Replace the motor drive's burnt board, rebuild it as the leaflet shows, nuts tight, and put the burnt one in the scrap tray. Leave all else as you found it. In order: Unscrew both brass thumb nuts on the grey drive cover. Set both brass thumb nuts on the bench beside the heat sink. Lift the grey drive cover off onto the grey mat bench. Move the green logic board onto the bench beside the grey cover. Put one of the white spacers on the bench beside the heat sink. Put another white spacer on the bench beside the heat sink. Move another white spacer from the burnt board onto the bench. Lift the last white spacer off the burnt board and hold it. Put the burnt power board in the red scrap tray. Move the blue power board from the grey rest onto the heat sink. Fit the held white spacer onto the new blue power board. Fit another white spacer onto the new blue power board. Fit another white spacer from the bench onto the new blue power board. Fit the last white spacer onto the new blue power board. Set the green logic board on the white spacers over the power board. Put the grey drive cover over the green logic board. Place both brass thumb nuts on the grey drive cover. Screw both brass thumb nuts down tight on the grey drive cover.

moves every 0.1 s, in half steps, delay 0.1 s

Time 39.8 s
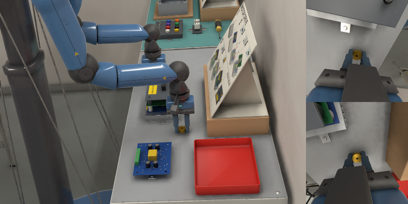C529 R509751630500600501600500494027e436671608 L486751722500600500400500506027e411671706

L500500500
hold
R500500500500500500517 L500500500500500500517
hold
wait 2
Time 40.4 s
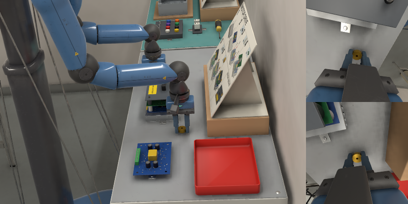C529 R509751630500600501600500494032e436671608 L487751722500600500400500506035e411671706

L500500500
hold
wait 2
R500480500 L500484500500500500490
R500460500 L500462500
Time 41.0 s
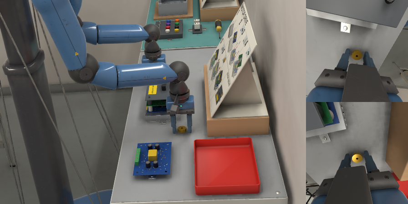C529 R509750630500600501600500494044e435671608 L487750722500600500400500506044e411671706

R498456499 L500434496
R497464501 L501412487
R500480500 L505406473
R500494500 L508412456
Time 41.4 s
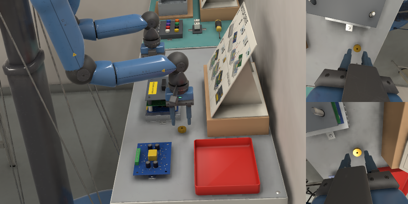C529 R509742631500600501600500494044e434672607 L487735720501600500400501506034e408671706

L514430436
L517448419
L520468407
L521486400
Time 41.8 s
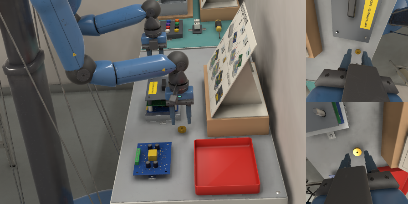C529 R509742630500600500600500494044e434672607 L490721705500600500400500506034e410671710

L520498398
L519504399
L518514413
L515524434
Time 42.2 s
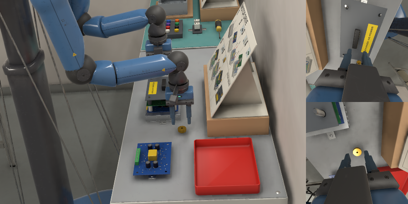C529 R509742630500600500600500494044e434672607 L494720683500600500400500506034e420673713

R500498500 L509532463
L503532488
L499526497
L498518499
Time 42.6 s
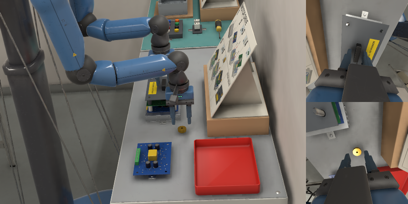C529 R509742630500600501600500494044e434672607 L496727676500600500400500506034e424673712

hold
L500502500
hold
hold
L500500500500500500466
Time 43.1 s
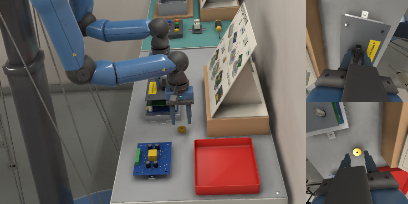C529 R509742630500600501600500494044e434672607 L496729676500600500400500506034e424673712

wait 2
L500498500
hold
R500500500
hold
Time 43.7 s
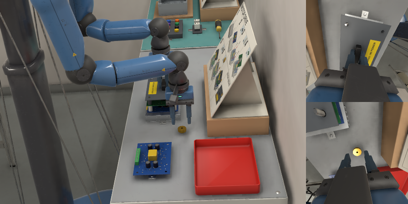C529 R509742630500600500600500494044e434672607 L496729676500600500400500506016e424673712

hold
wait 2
L500482500
L500464500
L500450500
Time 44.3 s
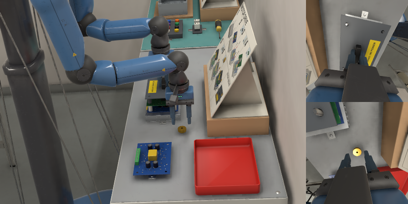C529 R509742630500600500600500494044e434672607 L496726676500600500400500506015e424673712

L501442505
L507450527
L518464555
L524482580
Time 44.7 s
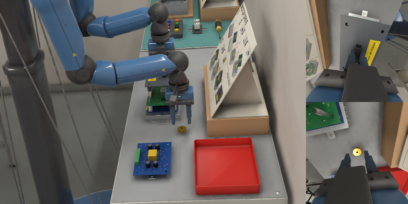C529 R509742630500600501600500494044e434672607 L497715680500600500400500506015e425673712

L529494595
L530500600
L532500601
L532500601
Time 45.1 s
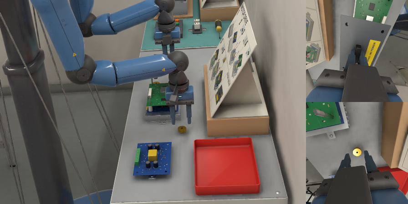C529 R509742631500600501600500494044e434672607 L504714704500600499400500506015e426673710

L532498601
L532502601
L532506601
L532512601
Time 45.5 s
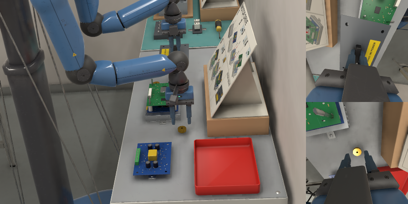C529 R509742630500600501600500494044e434672607 L510714723500600499400500506015e432673710

L530520600
L531532596
L527544589
L523562577
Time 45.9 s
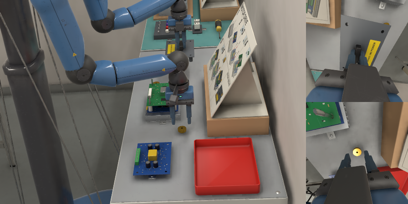C529 R509742630500600501600500494044e434672607 L517720745500600499400500506015e442672715

L521576562
L514584539
L506582520
L502556508
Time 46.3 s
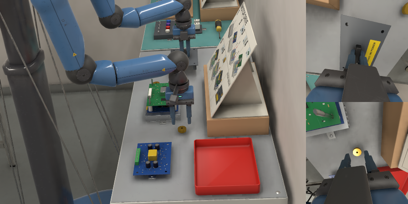C529 R509742631500600500600500494044e434672607 L520737757500600499400500506015e449670720

L502528501
L501514498
L500508500
L500504500
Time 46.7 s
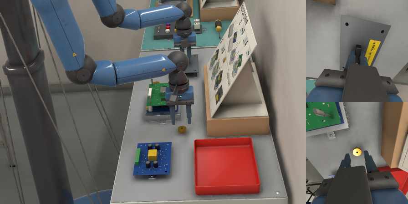C529 R509742630500600500600500494044e434672607 L520744757500600500400500506015e451670721

hold
hold
L500500500500500500519
hold
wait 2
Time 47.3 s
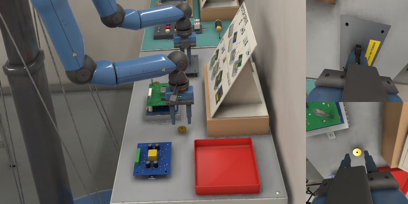C529 R509742630500600500600500494044e434672607 L520744757500600500400500506015e451670721

hold
hold
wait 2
L498478499500500500508
L498454496
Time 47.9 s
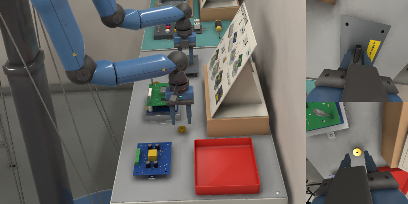C529 R509742630500600500600500494044e434672607 L521744757500600500400500506034e451670721

L496434484
L489422468
L481430444
L474450423
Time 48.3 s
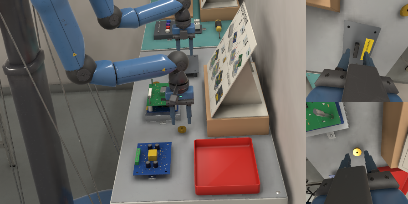C529 R509742631500600500600500494044e434672607 L519731754500600500400500506042e447671718

L471468412
L470480407
L471490405
L471496405
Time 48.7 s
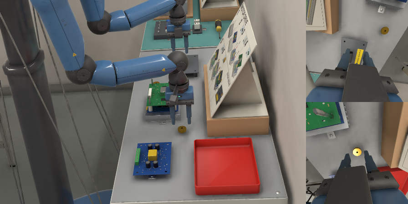C529 R509742630500600500600500494044e434672607 L514722735500600501400500506042e437673712

L468500406
L468502406
L469502404
L469500404
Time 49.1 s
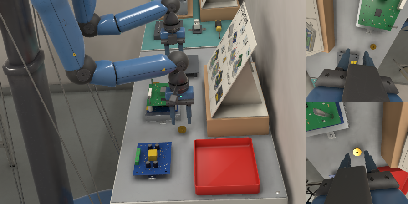C529 R509742630500600500600500494044e434672607 L507722715500600501400500506042e428673710

L469500404
L470502407
L470510407
L471518410
